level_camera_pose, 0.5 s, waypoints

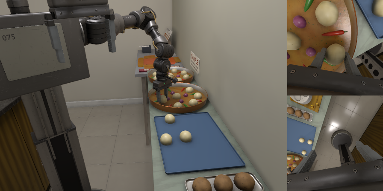R -131 90 437, 0 100 0, -81 0 -59, 110. L 80 522 1039, -1 100 0, -77 -1 -64, 49. Base. Camera 578, -3 43 90, 100 6 0
R467523359500600500419500441110 L520631510499600500423499436049 B500500500

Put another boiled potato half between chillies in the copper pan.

L520639511500600500423500436064
